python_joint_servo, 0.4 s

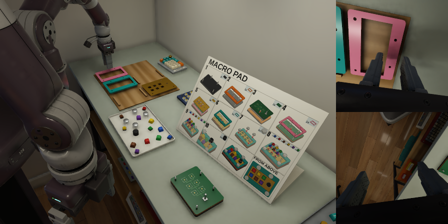R joints 0 10 18 130 0 22 17, 326 -188 242, -1 0 -100, 30 95 0, 94. L joints 90 68 21 49 0 43 -52, 57 702 54, 0 -1 -100, -61 79 -1, 36. Torso joints 861. Base. Camera 501 -426 683, -10 77 -63, 99 12 -1
right.servo_j([0.005, 0.182, 0.317, 2.264, 0.004, 0.388, 0.295])
right.gripper.move(0.094)
left.servo_j([1.576, 1.179, 0.367, 0.853, -0.004, 0.754, -0.915])
left.gripper.move(0.036)
torso.move(0.861)
base.move(0.000, 0.000, 0.000)

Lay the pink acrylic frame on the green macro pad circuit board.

left.servo_j([1.582, 1.230, 0.362, 0.823, -0.004, 0.738, -0.920])
